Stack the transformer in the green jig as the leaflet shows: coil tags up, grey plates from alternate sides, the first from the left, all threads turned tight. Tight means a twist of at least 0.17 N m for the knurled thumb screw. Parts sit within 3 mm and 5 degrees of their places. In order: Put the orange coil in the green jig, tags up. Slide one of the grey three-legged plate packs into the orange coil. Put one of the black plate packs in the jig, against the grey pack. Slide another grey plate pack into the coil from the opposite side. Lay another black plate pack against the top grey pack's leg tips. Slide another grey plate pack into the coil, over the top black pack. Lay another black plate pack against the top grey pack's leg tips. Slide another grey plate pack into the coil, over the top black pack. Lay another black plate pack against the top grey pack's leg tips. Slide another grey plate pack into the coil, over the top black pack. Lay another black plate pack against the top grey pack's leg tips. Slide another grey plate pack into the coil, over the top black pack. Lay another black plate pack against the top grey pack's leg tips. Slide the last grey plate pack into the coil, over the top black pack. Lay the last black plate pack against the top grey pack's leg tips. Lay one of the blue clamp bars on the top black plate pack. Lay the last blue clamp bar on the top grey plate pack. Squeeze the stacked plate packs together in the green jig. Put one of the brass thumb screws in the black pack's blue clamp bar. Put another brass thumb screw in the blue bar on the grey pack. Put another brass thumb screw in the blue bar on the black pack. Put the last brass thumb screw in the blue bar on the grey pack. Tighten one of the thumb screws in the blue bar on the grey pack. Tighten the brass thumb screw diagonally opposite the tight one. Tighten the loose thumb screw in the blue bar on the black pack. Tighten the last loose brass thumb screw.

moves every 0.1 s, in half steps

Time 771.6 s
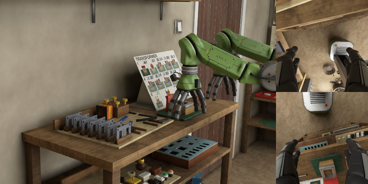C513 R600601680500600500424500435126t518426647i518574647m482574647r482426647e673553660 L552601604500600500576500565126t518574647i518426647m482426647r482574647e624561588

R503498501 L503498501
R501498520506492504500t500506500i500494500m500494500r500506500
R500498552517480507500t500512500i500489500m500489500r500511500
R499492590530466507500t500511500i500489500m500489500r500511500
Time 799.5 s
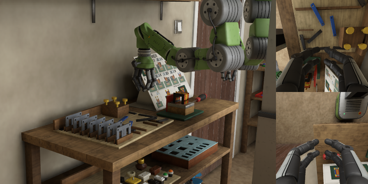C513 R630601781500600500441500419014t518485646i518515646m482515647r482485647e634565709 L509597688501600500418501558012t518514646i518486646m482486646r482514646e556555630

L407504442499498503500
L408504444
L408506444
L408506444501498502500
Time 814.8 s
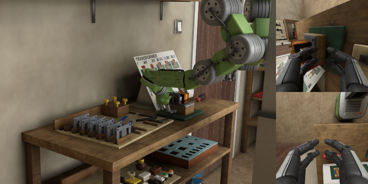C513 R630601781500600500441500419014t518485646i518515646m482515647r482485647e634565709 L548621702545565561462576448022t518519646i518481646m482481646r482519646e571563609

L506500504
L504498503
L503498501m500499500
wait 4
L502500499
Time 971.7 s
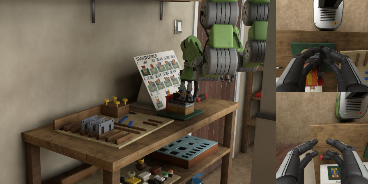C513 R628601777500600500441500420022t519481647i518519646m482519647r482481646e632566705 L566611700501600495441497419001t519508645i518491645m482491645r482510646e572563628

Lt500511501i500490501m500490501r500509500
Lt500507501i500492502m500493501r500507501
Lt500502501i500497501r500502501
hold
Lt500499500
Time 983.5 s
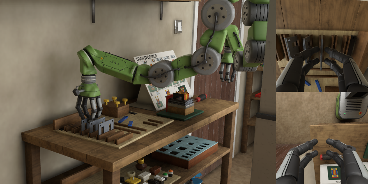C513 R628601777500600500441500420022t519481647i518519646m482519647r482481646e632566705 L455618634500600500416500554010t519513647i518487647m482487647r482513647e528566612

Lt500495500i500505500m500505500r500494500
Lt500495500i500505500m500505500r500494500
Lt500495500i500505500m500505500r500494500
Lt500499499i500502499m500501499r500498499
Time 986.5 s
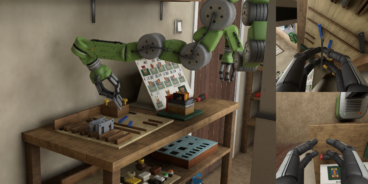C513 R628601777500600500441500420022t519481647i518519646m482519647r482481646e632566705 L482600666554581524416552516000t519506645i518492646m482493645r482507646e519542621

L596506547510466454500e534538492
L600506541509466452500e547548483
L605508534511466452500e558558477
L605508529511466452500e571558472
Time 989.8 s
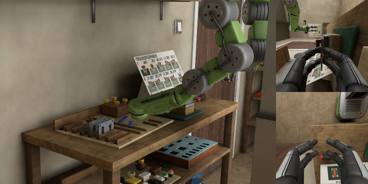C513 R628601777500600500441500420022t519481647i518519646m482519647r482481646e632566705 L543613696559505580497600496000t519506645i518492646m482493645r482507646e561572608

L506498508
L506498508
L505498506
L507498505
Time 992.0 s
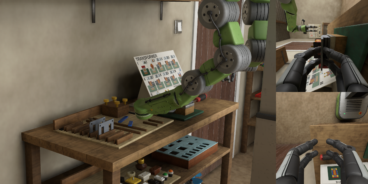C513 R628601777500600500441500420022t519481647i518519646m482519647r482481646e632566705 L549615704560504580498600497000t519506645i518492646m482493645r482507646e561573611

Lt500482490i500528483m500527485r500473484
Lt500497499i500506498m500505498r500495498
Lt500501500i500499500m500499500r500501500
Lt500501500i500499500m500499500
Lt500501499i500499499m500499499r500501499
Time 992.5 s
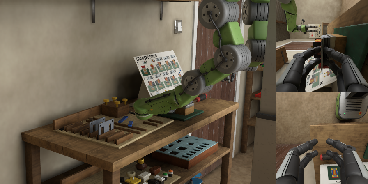C513 R628601777500600500441500420022t519481647i518519646m482519647r482481646e632566705 L549615704560504580498600497003t519509646i518490646m482490646r482509647e561573611

Lt500501499i500498499m500498499r500501499
Lt500507500i500492500m500492500r500508500
Lt500510501i500491501m500491501r500511500
Lt500507501r500508501
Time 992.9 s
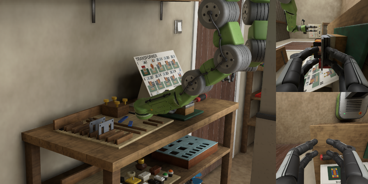C513 R628601777500600500441500420022t519481647i518519646m482519647r482481646e632566705 L549615704560504580497600497019t519518646i518483646m482483646r482518646e561573611

Lr500503500
L500500496498500501500
L498498492497500504500
L495498489496500505500
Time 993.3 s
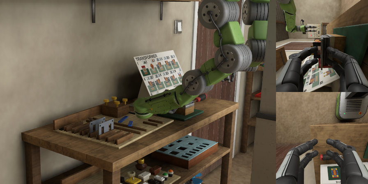C513 R628601777500600500441500420022t519481647i518519646m482519647r482481646e632566705 L549615704560506580496600495022t519519647i518481647m482481646r482519646e562573610

L492496484490498507500
L489496479486498512500
L488498477480500515500
L488498481477500516500
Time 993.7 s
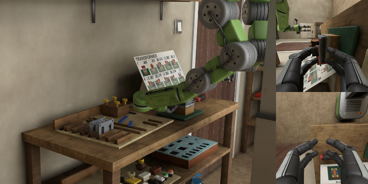C513 R628601777500600500441500420022t519481647i518519646m482519647r482481646e632566705 L546615700558522579487598483022t519519647i518481647m482481646r482519646e565570607

L491500487475500517500
L495502491474500520500
L497504495474500520500
L499504494474502520500
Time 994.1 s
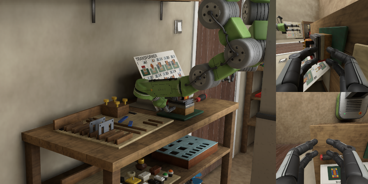C513 R628601777500600500441500420022t519481647i518519646m482519647r482481646e632566705 L545617698553545572473589464022t519519647i518481647m482481646r482519646e567566605

L500502496476500519500
L501500497477500516500e508498498
L503500501482500514500
L505500504488500511500
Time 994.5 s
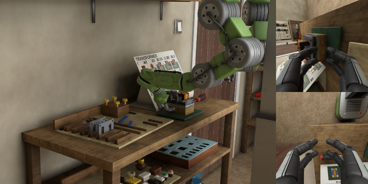C513 R628601777500600500441500420022t519481647i518519646m482519647r482481646e632566705 L545617698547561564463579451022t519519647i518481647m482481646r482519646e569565604

L506500508490500507500
L510500511
L512498510498500501500
L511498508
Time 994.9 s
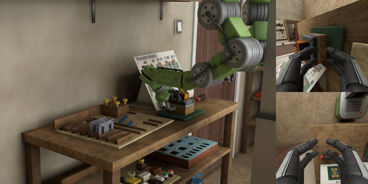C513 R628601777500600500441500420022t519481647i518519646m482519647r482481646e632566705 L546618700545565561461576448022t519519647i518481647m482481646r482519646e569565605

L509498509
L508498507
L505498504
L503500501
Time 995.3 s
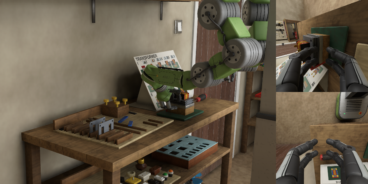C513 R628601777500600500441500420022t519481647i518519646m482519647r482481646e632566705 L548618702545565561461576448022t519519647i518481647m482481646r482519646e569565606

L502500499
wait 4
L502498499
L503498501
L504498503
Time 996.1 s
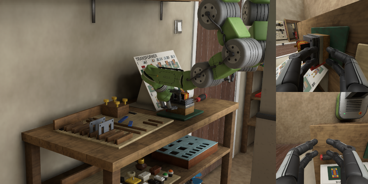C513 R628601777500600500441500420022t519481647i518519646m482519647r482481646e632566705 L548618703545565561461576448022t519519647i518481647m482481646r482519646e569565606

L504500503
L504500503
hold
hold
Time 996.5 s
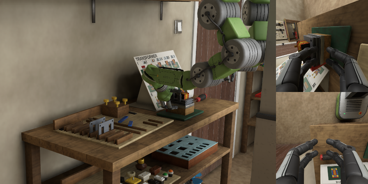C513 R628601777500600500441500420022t519481647i518519646m482519647r482481646e632566705 L549618704545565561461576448022t519519647i518481647m482481646r482519646e569565606

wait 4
L499496494t500506500i500493500m500494500r500506500
L494490488t500511500i500485500m500489500r500512500
L484484486497496499500t500516500i500483500m500484500r500516500
L473480487493490499500t500514500i500486500m500485500r500515500e499502498
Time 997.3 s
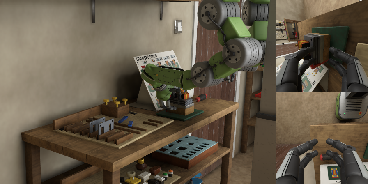C513 R628601777500600500441500420022t519481647i518519646m482519647r482481646e632566705 L547616702545565561462576447045t519530647i518469647m482471646r482529646e569564605

Re500500500 L460478491487480496500t500509500e496506502
L450480499478468493500
L440482510473458491500
L433484519469452491500
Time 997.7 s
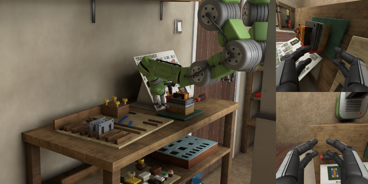C513 R628601777500600500441500420022t519481647i518519646m482519647r482481646e632566705 L536612702534572560480568429061t519539647i518462647m482462646r482538646e567563608

L431484524466450491500
L430484525464448491500
L431488524464446491500
L431490524466446491500
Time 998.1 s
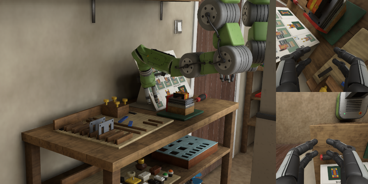C513 R628601777500600500441500420022t519481647i518519646m482519647r482481646e632566705 L520610708519585549517546413062t519539647i518461647m482461646r482539646e558557618

L431496524466448491500
L431502524464448491500
L436516524464446491500
L444528522467448492500
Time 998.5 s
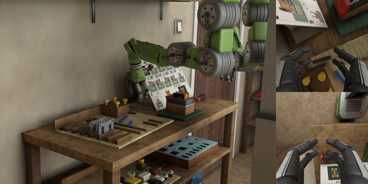C513 R628601777500600500441500420022t519481647i518519646m482519647r482481646e632566705 L504611713510595530554520418062t519539647i518461647m482461646r482539646e546549634

L456534516470454493500
L469536509475462495500
L484530504483472497500
L496520500488482499500
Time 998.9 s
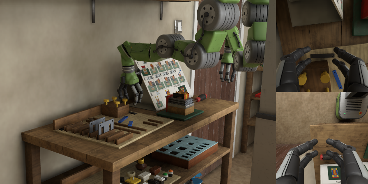C513 R628602777500600500441500420022t519481647i518519646m482519647r482481646e632566705 L496619716509599513577502436062t519539647i518461647m482461646r482539646e538543647

L499510498
L501504497500498500500
hold
hold
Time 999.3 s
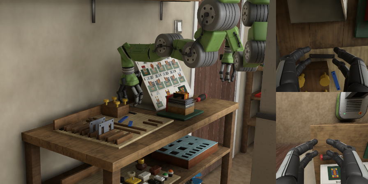C513 R628601777500600500441500420022t519481647i518519646m482519647r482481646e632566705 L496621716509599511579500439062t519539647i518461647m482461646r482539646e537543648

hold
L501502497e501508502
L501506497e501514502
L503514496
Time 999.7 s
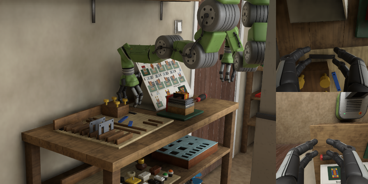C513 R628602777500600500441500420022t519481647i518519646m482519647r482481646e632566705 L496622716509599511579500438062t519539647i518461647m482461646r482539646e537544648

L503518496500498500500
L503520496
L504520498501500502500
L504518498
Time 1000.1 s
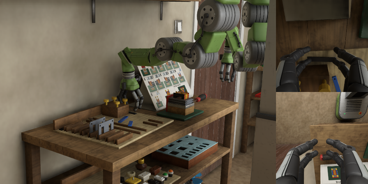C513 R628601777500600500441500420022t519481647i518519646m482519647r482481646e632566705 L497626716508599511579500439062t519539647i518461647m482461646r482539646e537547648

L501512497
L500506496
L502504495
L505504493
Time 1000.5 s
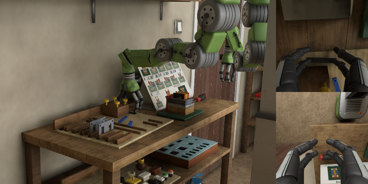C513 R628601777500600500441500420022t519481647i518519646m482519647r482481646e632566705 L497628716508599511579501439062t519539647i518461647m482461646r482538646e537548648

L510504488
L517504485r500502501
L522504482
L525504478
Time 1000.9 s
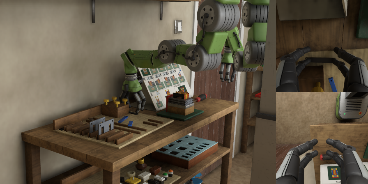C513 R628601777500600500441500420022t519481647i518519646m482519647r482481646e632566705 L500628713508599511579501439062t519539647i518461647m482460646r482537646e540549646

L525504478
L521504480r500504502
L517504485m500502501
L512500489r500505501
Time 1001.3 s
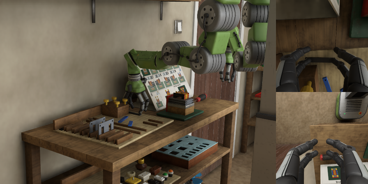C513 R628601777500600500441500420022t519481647i518519646m482519647r482481646e632566705 L504628710508599511579501439062t519539647i518461647m482461647r482537647e543550642

L508498494m500501500
L504492495r500505500
L503488496r500504500
L501486497r500500499
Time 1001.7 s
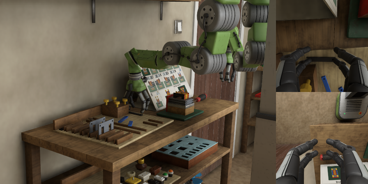C513 R628601777500600500441500420022t519481647i518519646m482519647r482481646e632566705 L505626710508599511579500439062t519539647i518461647m482462647r482542647e544550641

L501488497r500498500
L501492497r500497500
Lr500498500
hold
hold
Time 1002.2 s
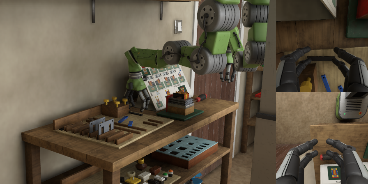C513 R628601777500600500441500420022t519481647i518519646m482519647r482481646e632566705 L505625710508599511579500439062t519539647i518461647m482461647r482539647e544549641

L501492497t500494500i500506500m500506500r500495500
L501486497t500489500i500511500m500511500r500489500e500500500
L500478496500506500500t500488500i500512500m500512500r500488500e500502500
L501474493498514501500t500488500i500512500m500512500r500488500e500504500
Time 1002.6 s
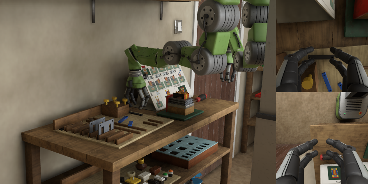C513 R628601777500600500441500420022t519481647i518519646m482519647r482481646e632566705 L504621709508599511577501436039t519527647i518472647m482472647r482529647e544549640

L500472491499528503500t500496499i500505499m500505499r500495499
L502474490500542504500t500486495i500520493m500520493r500480493
L503480485498554505500t500497500i500504500m500504500r500496500
L504488482498564505500t500493498i500511497m500510497r500489497
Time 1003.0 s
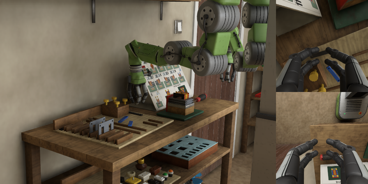C513 R628601777500600500441500420022t519481647i518519646m482519647r482481646e632566705 L505617707508599507550502414018t519517645i518484645m482484644r482517645e545549640

L503490483498568505500t500484493i500522490m500522490r500478490
L503494483499568507500t500503502i500496502m500496502r500504502
L503500483499568507500t500509504i500488505m500488505
L502506486498568505500
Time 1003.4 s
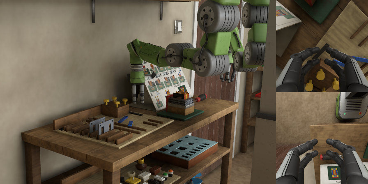C513 R628601777500600500441500420022t519481647i518519646m482519647r482481646e632566705 L505616704505600503500503400019t519518646i518484646m482484646r482517646e547551639

L501512488498570505500
L502516490499568507500
L503516492499562507500
L503512496498552505500
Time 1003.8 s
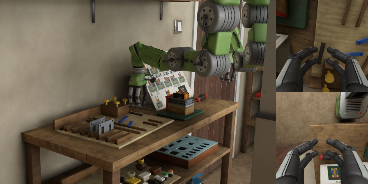C513 R628601777500600500441500420022t519481647i518519646m482519647r482481646e632566705 L505620702501600500452501412024t519520647i518480646m482480646r482520647e548555638

L501510497499538503500
L501506497501524502500
L501502497501510502500
hold
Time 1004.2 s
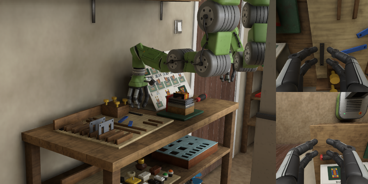C513 R628601777500600500441500420022t519481647i518519646m482519647r482481646e632566705 L505621702500600500439500421024t519520647i518480646m482480646r482520647e549557638

L500498496500500500500
hold
hold
hold
L501504497
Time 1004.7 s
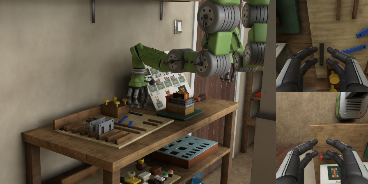C513 R628601777500600500441500420022t519481647i518519646m482519647r482481646e632566705 L505621702500600500439500421024t519520647i518480646m482480646r482520647e548557638

L501508497
L501514497
L501518497
L500522496500498500500
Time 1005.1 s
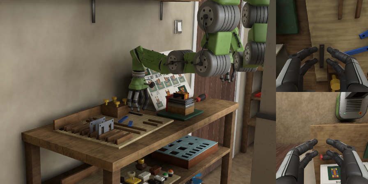C513 R628601777500600500441500420022t519481647i518519646m482519647r482481646e632566705 L505624702500600500439500421024t519520647i518480646m482480646r482520647e548558638

L498522496
L501520497
L501516497
L501510497
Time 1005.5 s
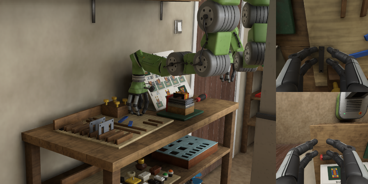C513 R628601777500600500441500420022t519481647i518519646m482519647r482481646e632566705 L505629702500600500440500420024t519520647i518480646m482480646r482520647e548560638

L501504497
hold
L501500497
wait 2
Lt500495500i500504500m500504500r500495500
hold
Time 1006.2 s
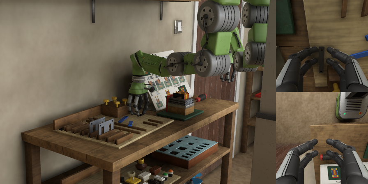C513 R628601777500600500441500420022t519481647i518519646m482519647r482481646e632566705 L505630702500600500440500420022t519519647i518481646m482481646r482519647e548560638

Lt500495500i500505500m500504500r500495500
Lt500495500i500505500m500504500r500495500
Lt500495500i500505500m500504500r500495500
Lt500495500i500505500m500505500r500495500
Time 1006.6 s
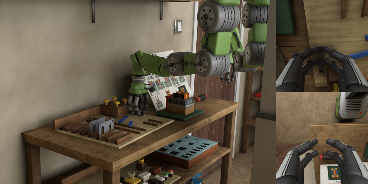C513 R628601777500600500441500420022t519481647i518519646m482519647r482481646e632566705 L505630702500600500440500420011t519513647i518486647m482485647r482513647e548560638

Lt500501500i500499500m500500501r500495500
Lt500493497i500509496m500508496r500491496
Lm500509496r500492496
hold
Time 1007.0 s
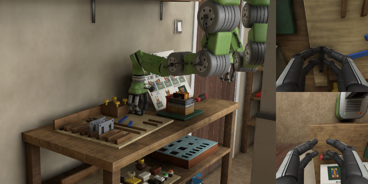C513 R628601777500600500441500420022t519481647i518519646m482519647r482481646e632566705 L505629702500600500440500420001t519507645i518490645m482490645r482509645e548560638

Li500507498m500506498r500494498
Lt500497499i500508497m500507497r500492497
Lt500496498i500509496m500509496r500491496
L500500496t500495498i500510496m500510496r500489495e498488501
Re500496500 L500494496t500494497i500512495m500511495r500488495e498488501
